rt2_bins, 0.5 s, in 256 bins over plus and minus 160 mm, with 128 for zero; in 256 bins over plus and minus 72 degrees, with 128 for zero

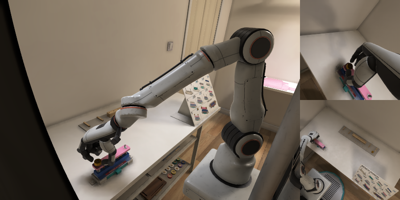R 459 394 881, 0 0 -100, 90 44 0, 18, tips 24 38 155, 24 95 157, 9 62 105, -14 57 94, -31 55 85. Base. Camera -19 693 1406, 57 -71 -41, -76 -65 7

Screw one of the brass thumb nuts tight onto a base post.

0 128 128 128 128 128 128 233 129 132 127 129 122 127 128 128 127 128 128 128 128 128 128 128 128 128
